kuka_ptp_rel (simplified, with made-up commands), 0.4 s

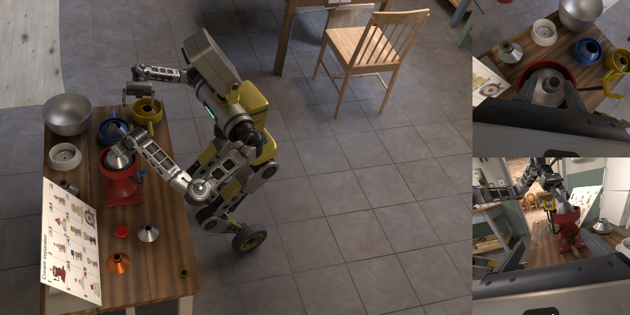R joints -28 39 42 120 -48 76 -70, 312 -287 221, 41 91 -7, 91 -41 5, 110. L joints 83 22 -67 93 -97 71 1, 498 -49 254, 24 -58 -78, -92 -38 0, 52. Torso joints 233. Base. Camera 802 1161 1643, -39 -53 -76, -86 50 9

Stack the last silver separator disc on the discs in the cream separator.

R: PTP_REL {A1 -0.03, A2 -0.12, A3 -0.14, A4 -0.08, A5 -0.10, A6 0.05, A7 -0.22}
L: PTP_REL {A1 3.17, A2 2.37, A3 1.17, A4 1.66, A5 3.63, A6 2.19, A7 0.47}
SET_torso({t1 1.4})
